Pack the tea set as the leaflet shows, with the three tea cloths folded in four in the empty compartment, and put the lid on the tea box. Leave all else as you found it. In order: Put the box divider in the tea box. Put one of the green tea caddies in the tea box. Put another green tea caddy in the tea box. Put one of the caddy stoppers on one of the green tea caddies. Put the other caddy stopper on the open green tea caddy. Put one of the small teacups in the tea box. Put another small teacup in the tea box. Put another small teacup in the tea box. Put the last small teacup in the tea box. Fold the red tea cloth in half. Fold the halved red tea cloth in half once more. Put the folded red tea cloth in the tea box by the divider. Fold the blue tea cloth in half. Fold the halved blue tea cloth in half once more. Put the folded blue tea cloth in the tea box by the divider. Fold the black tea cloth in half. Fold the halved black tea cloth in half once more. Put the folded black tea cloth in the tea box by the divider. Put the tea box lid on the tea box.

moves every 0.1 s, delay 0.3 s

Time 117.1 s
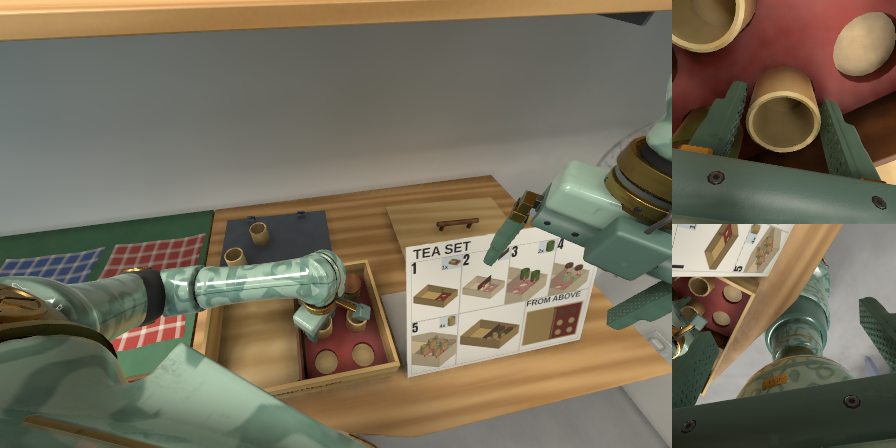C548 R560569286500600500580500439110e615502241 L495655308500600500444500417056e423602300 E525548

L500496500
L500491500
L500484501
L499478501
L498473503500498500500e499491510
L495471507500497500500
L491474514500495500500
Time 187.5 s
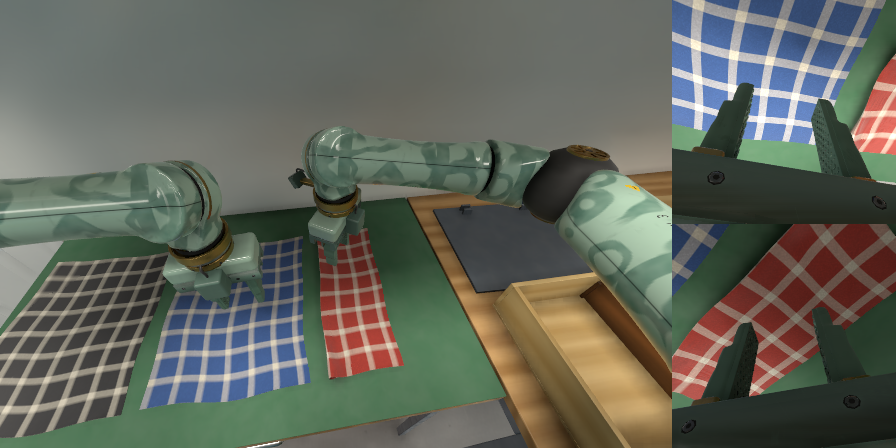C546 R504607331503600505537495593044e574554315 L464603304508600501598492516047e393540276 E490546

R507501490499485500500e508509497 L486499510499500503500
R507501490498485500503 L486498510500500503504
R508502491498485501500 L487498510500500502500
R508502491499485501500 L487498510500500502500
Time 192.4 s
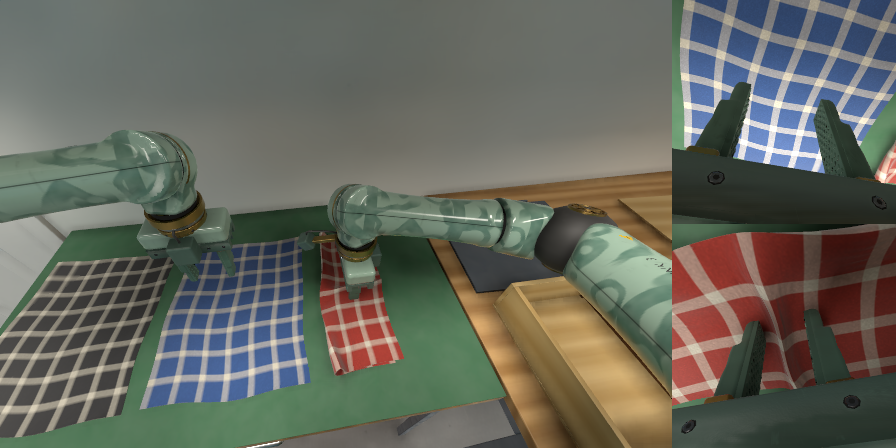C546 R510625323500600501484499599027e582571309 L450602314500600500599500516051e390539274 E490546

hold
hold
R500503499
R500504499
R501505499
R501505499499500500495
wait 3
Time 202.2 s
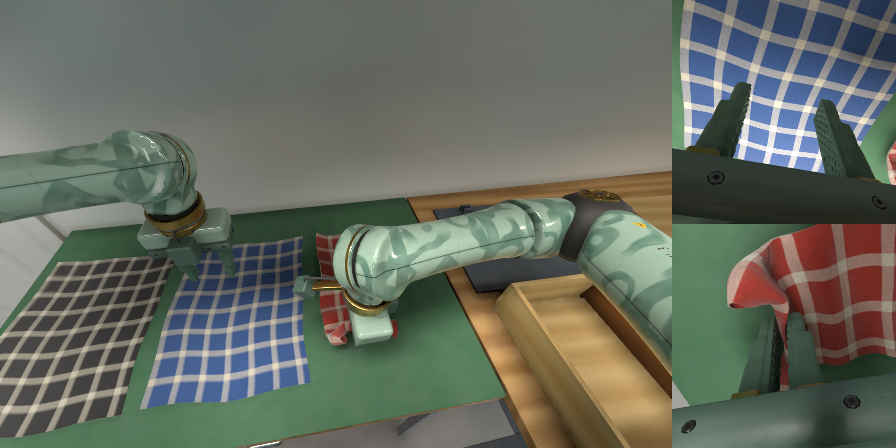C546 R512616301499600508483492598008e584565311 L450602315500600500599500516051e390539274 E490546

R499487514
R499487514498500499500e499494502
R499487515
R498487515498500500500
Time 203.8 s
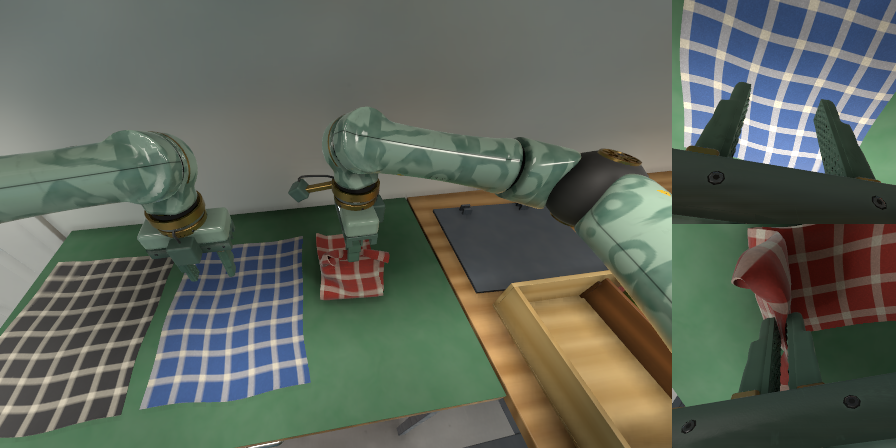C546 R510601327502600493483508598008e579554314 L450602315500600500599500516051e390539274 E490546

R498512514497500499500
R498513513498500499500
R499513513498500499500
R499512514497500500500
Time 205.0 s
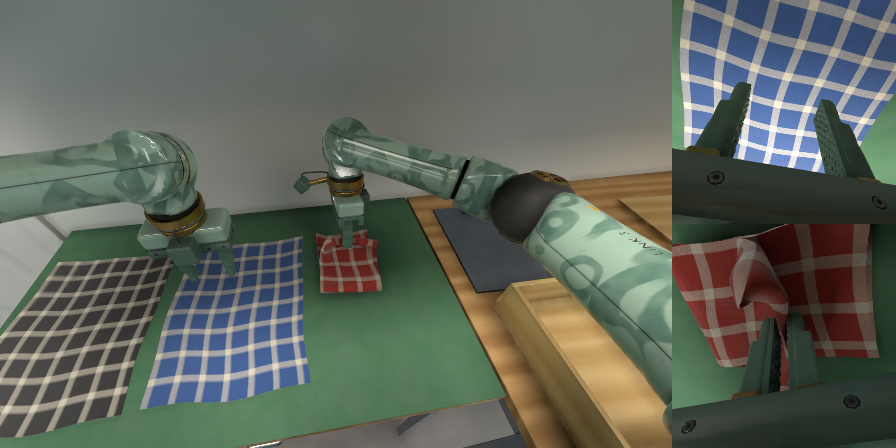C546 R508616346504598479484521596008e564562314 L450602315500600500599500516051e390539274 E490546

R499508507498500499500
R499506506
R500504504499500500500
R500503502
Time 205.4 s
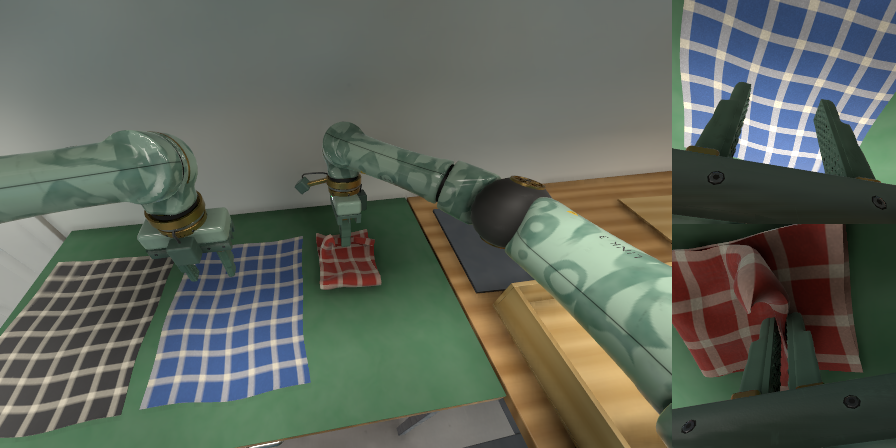C546 R507620350504597475484525596007e558564314 L450602314500600500599500516051e390539274 E490546

R500501501
hold
hold
hold
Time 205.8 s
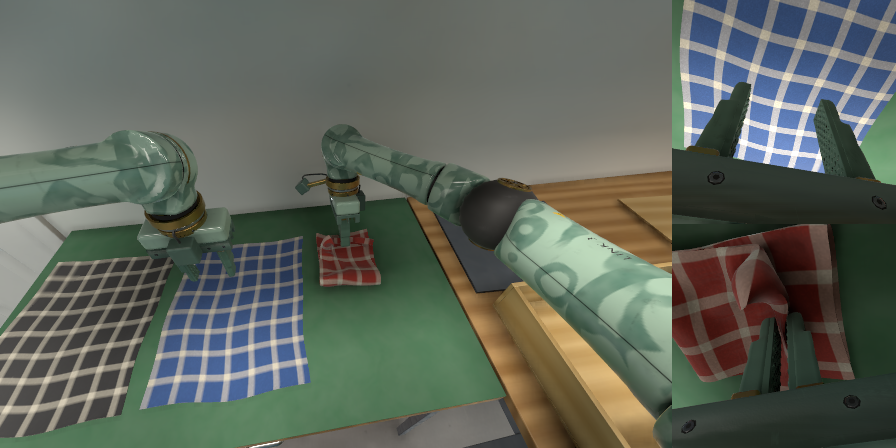C546 R507621351504597474484526595007e555564314 L450602314500600500599500516051e390539274 E490546

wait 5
R500498500500500500497
R500498501501500500505
R500498502502500500500
R500499503503500500513
R500498504503500500500
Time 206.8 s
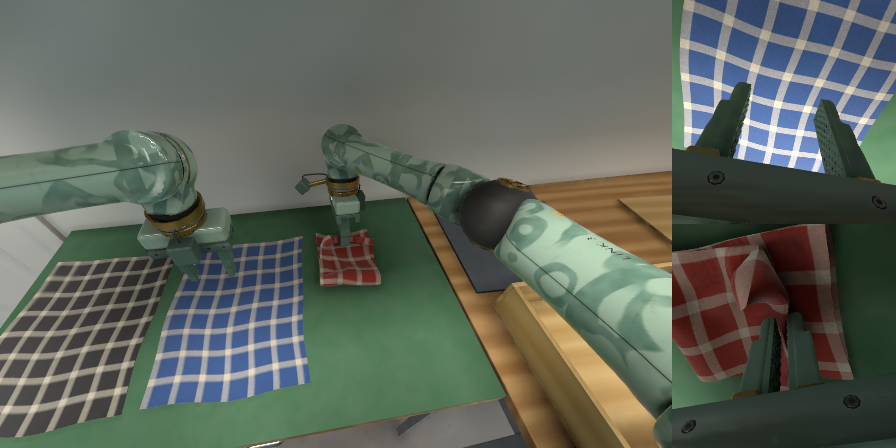C546 R507621351504597474484526595007e555564314 L450602314500600500599500516051e390539274 E490546

R500497506504500501511
R499496508505500501500
R498496508506500501505
R498494509506500501500
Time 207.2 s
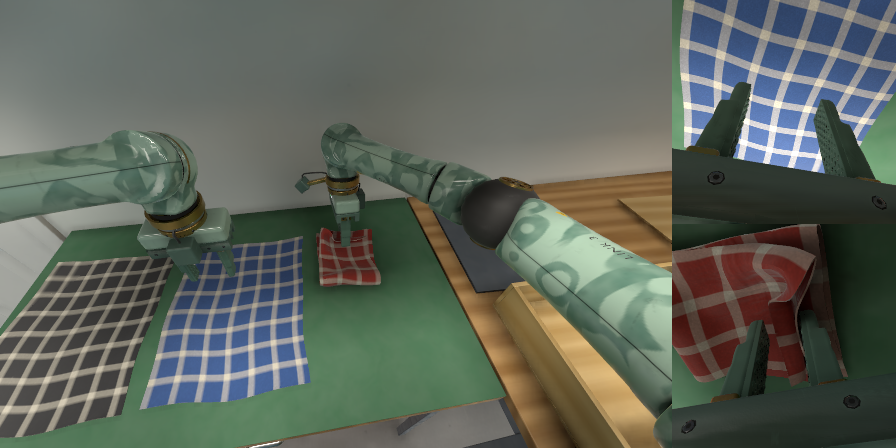C546 R507620353504598478484522596037e556564314 L450602314500600500599500516051e390539274 E490546

R499492509506500501500
R499490508507500501500
R499488507507500501504
R500484504506500501500
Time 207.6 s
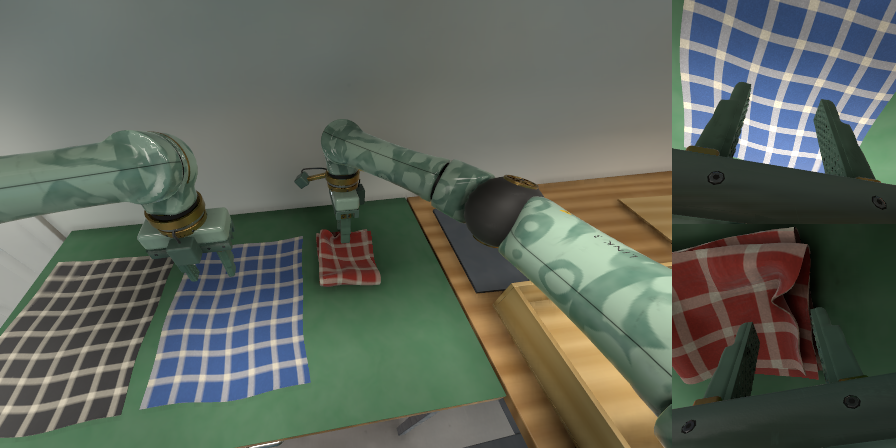C546 R506618357502599487484514598042e558563314 L450602314500600500599500516051e390539274 E490546

R500482500505500501500
R500482498504500501500
R500484496
R501487496502500500500
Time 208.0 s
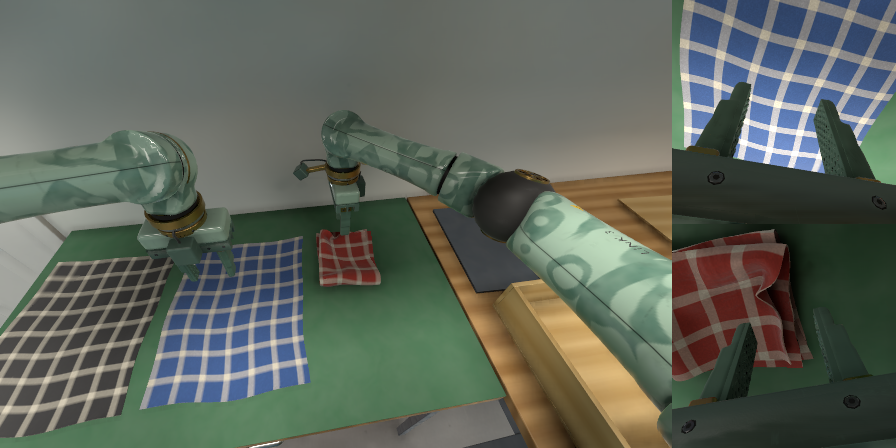C546 R506613359501600496484504599046e562560315 L450602314500600500599500516051e390539274 E490546

R501492497501500500503e504500500
R500496498
R500499499500500500500
hold
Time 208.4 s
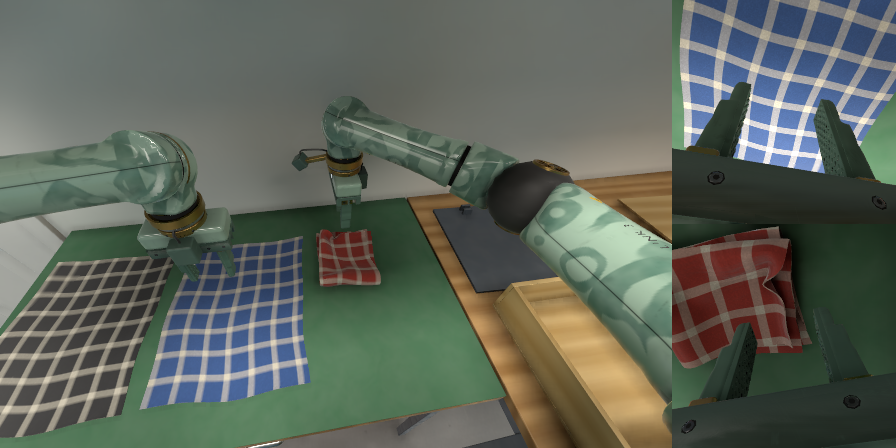C546 R506607358500600500484500599046e564558315 L450602315500600500599500516051e390539274 E490546

hold
hold
hold
R500500496
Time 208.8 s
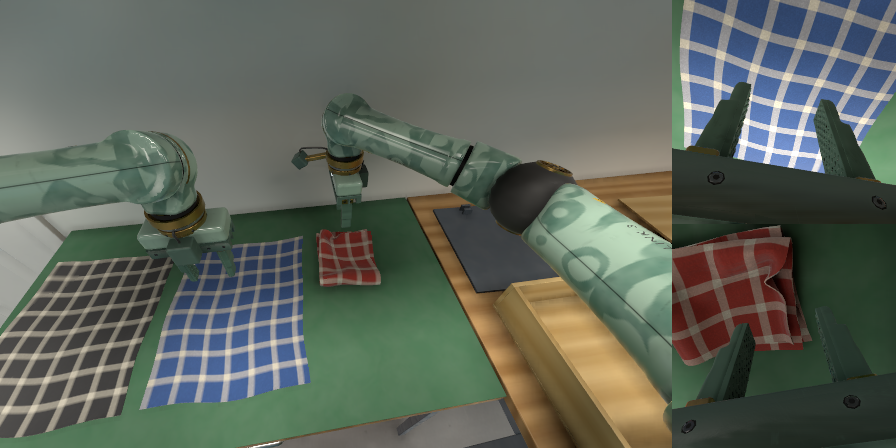C546 R506606358500600500484500599049e564559315 L450602314500600500599500516051e390539274 E490546

R501500492501500500503
R503501485503500501500
R504502478504500501500
R504503471504500501500
R504503467504500501504
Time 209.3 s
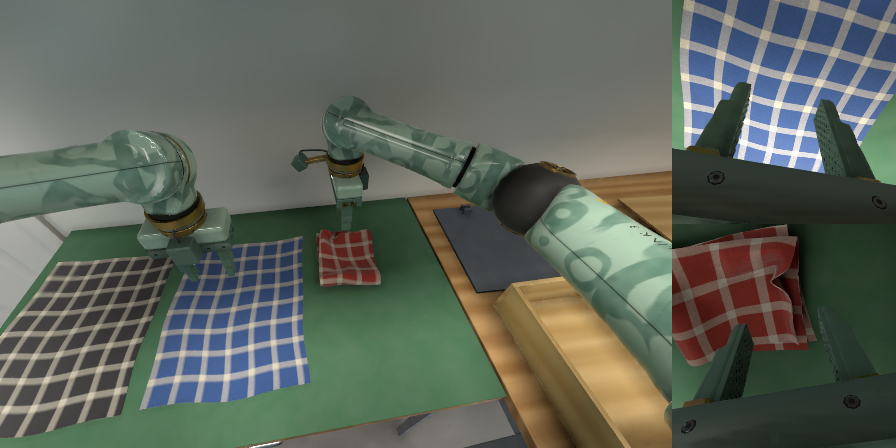C546 R507607355500600502484498599052e568559315 L450602314500600500599500516051e390539274 E490546

R505503466505500501500
R505503466505500501500
R505503469504500500500
R504503473503500500500
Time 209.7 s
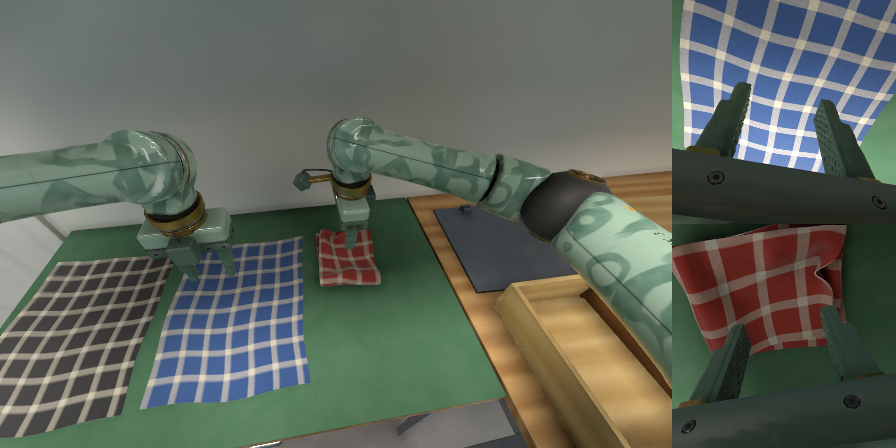C546 R509608342498600509484490598056e578561313 L450602314500600500599500516051e390539274 E490546

R503502481502500500500
R502501488501500500503
R501500494
hold
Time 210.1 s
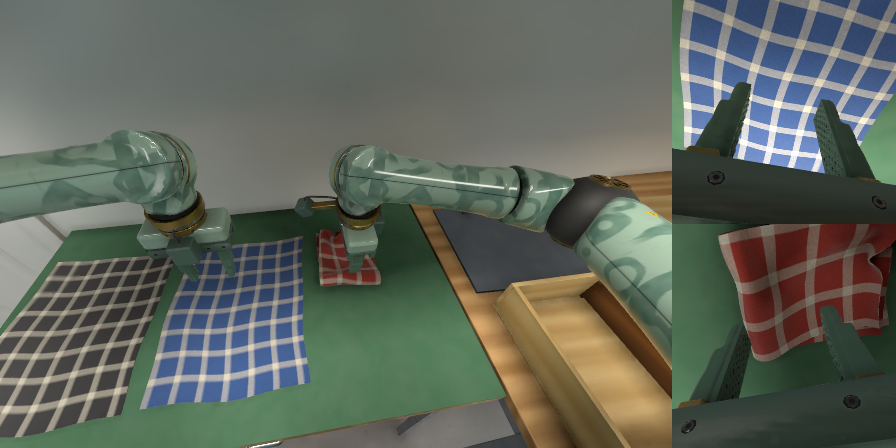C546 R510610331498599515484485598056e583562312 L450602314500600500599500516051e390539274 E490546

hold
hold
hold
hold
R500502499
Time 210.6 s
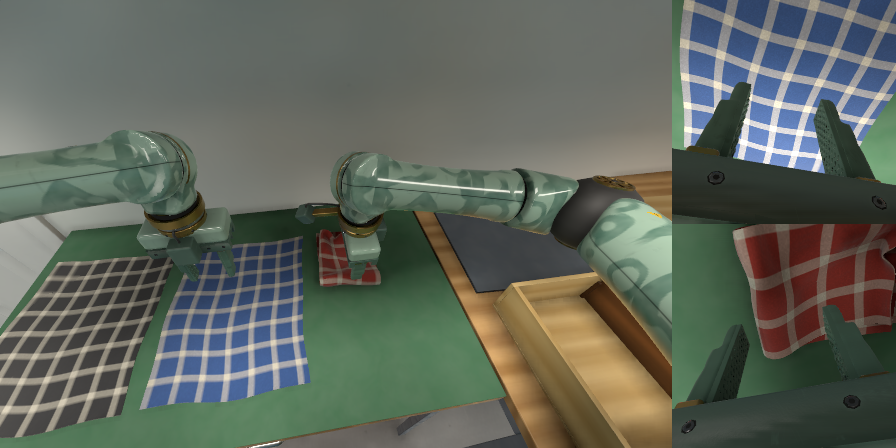C546 R511610330498599515484485598059e583562312 L450602314500600500599500516051e390539274 E490546

R500506499500501500500
R500511500500502500500
R500515500501503501497
R501518500501503501500
R501519499500503500500
R501516500500503500500
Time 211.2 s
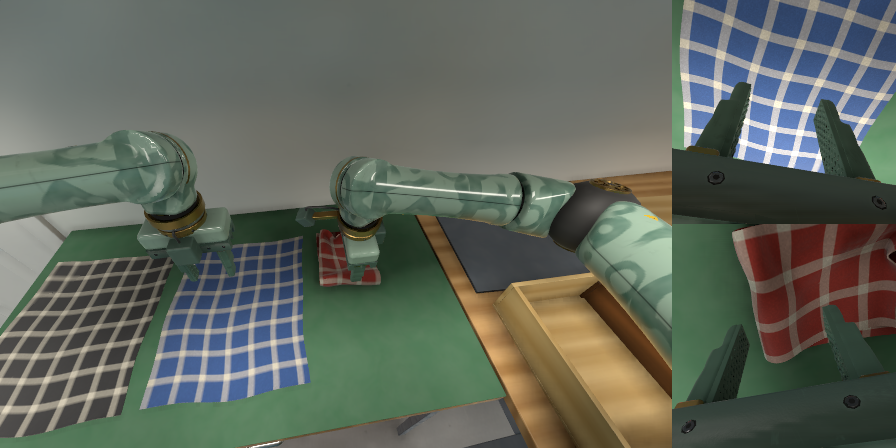C546 R511613330498599515486485598059e583564311 L450602314500600500599500516051e390539274 E490546

R500512500
R500509499
R500507499e499508497
R500505500
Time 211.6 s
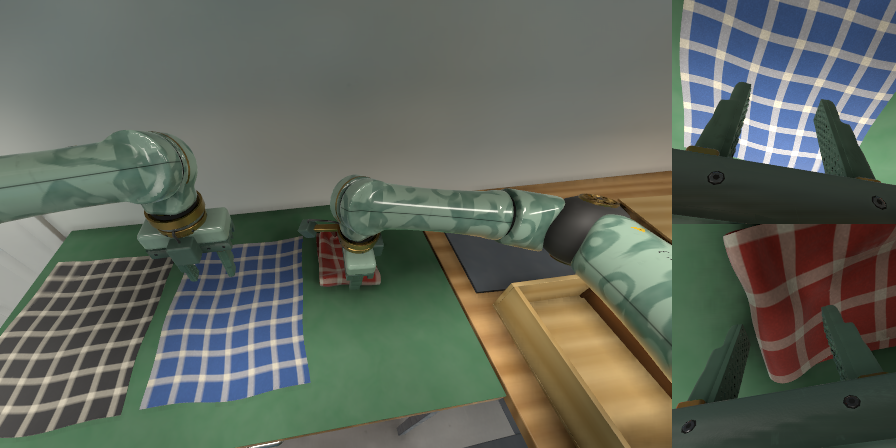C546 R511621330498599516490484598056e583569309 L450602314500600500599500516051e390539274 E490546

R500503500
R500502499
R500502499
hold
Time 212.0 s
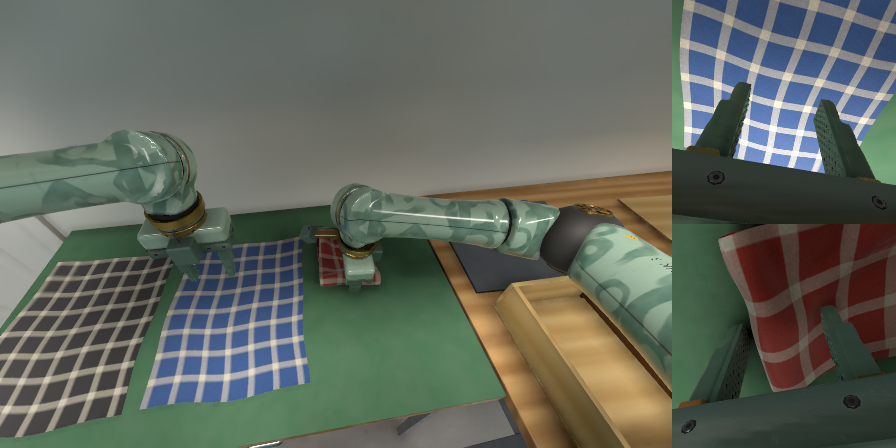C546 R511624330498599516490484598056e583571309 L450602314500600500599500516051e390539274 E490546

hold
R500502501500501500495
R500502502500501500489
R500502504501500500500
R499502504501500500493
R499502505
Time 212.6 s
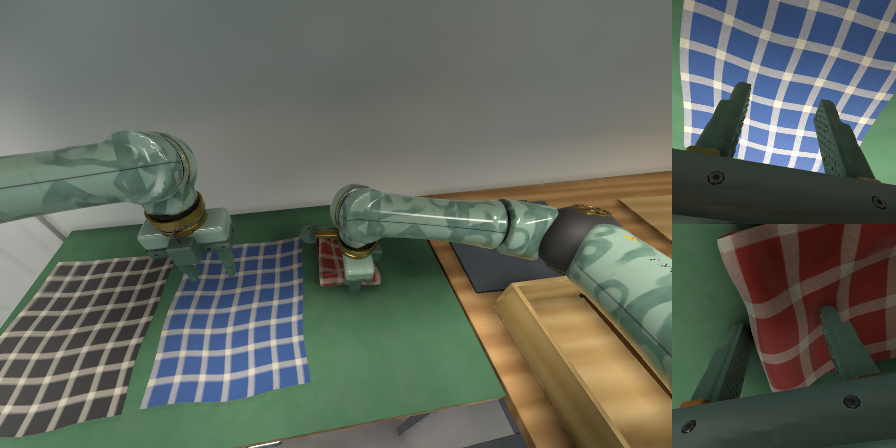C546 R511624330499599515491485598045e583571309 L450602315500600500599500516051e390539274 E490546

R499501505501500501494
R499502506
R499501505501500500493
R499501505
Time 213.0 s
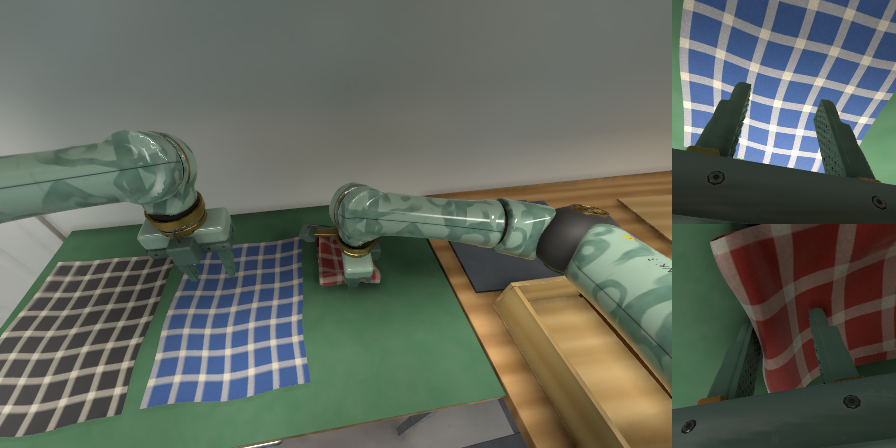C546 R510624332498599515491485598033e582571309 L450602315500600500599500516051e390539274 E490546

R499501504
R499501503
hold
hold
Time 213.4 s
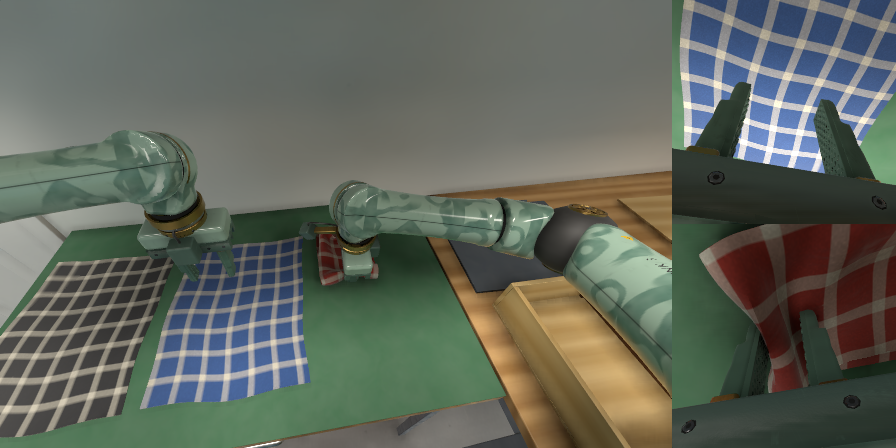C546 R510624333499599515490485598026e582571309 L450602315500600500599500516051e390539274 E490546

hold
R499501502501500501493
R499501504501500501490
R499501505500500500494
R499501505500500500491
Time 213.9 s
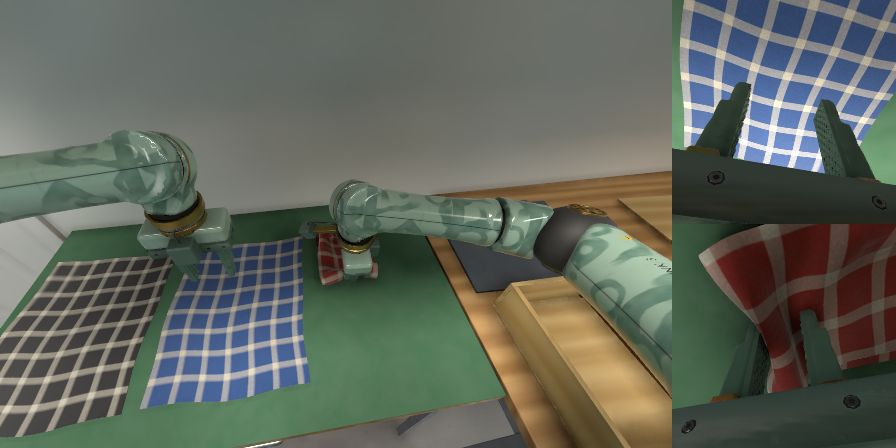C546 R510624333499599515490485598026e582571309 L450602315500600500599500516051e390539274 E490546

R499502505500500500492
R500503506501500500495
R501504506
hold
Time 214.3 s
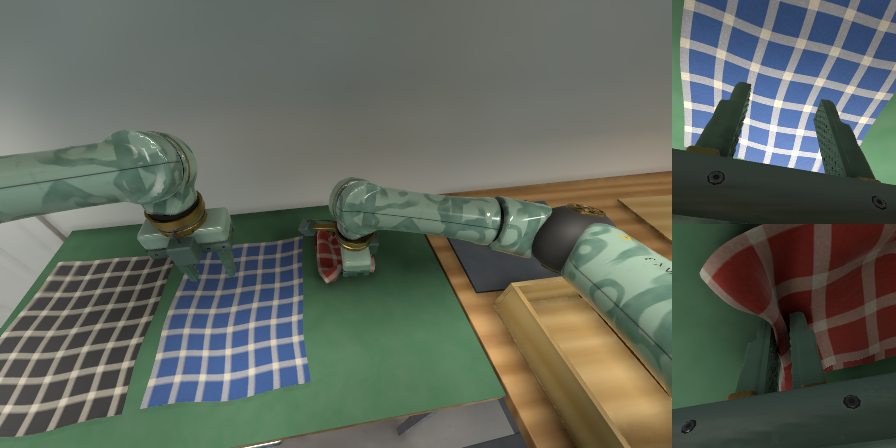C546 R510624335498599515490485598009e581571310 L450602315500600500599500516051e390539275 E490546

R503505502
L501500501
R503505501499501499490
R503504501
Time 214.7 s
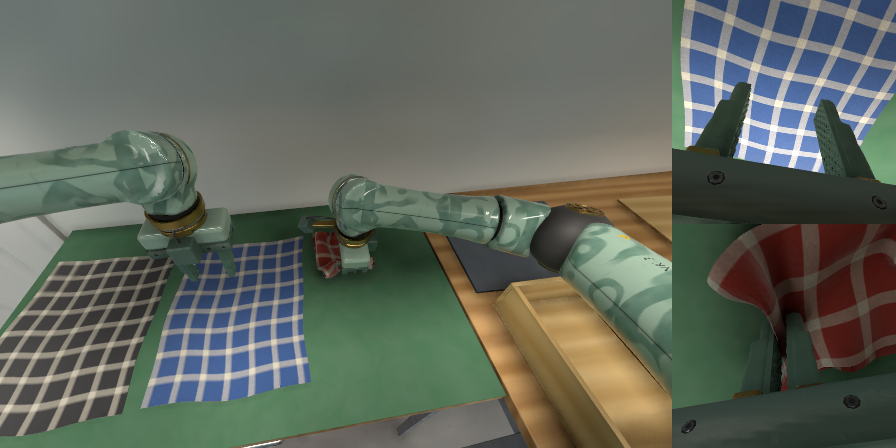C546 R509623336497599516490484598006e581571310 L450602315500600500599500516051e390539275 E490546

R503504500
R502501500
R501497500498500499500
R501492501
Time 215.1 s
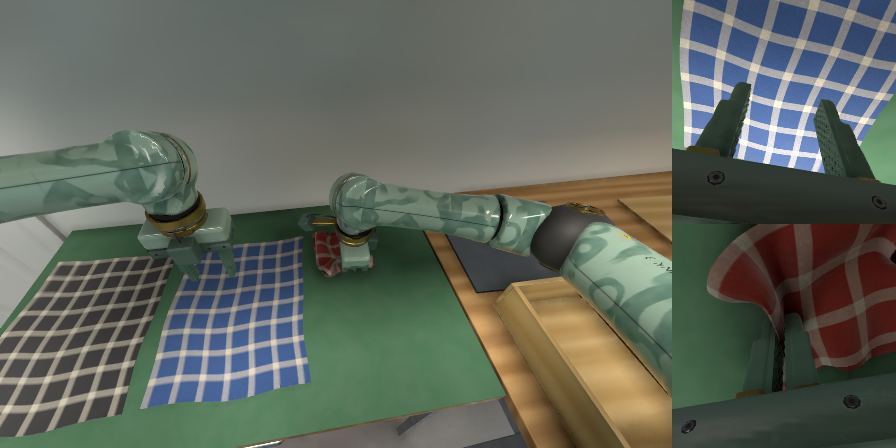C546 R509623337497599516491484598004e581571310 L450602315500600500599500516051e390539274 E490546

R500488501498499499500
R499486502498500499500
R499487502498500500500
R500487502498500500500
